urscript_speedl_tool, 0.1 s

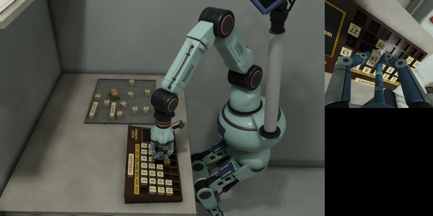R 15 877 859, -3 100 -7, 6 -7 -100, 18, tips 0 -30 148, 9 6 147, -9 6 148. Base. Camera 960, 1 60 80, 100 -2 0

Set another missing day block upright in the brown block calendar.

speedl(in_tool([-0.001, 0.010, 0.005, 0.00, 0.00, 0.00]), a=5)
rq_move(248)
set_thumb([0.000, 0.000, 0.000])
set_index([0.000, 0.000, 0.000])
set_middle([0.000, 0.000, 0.000])
set_base([0.000, 0.000, 0.00])
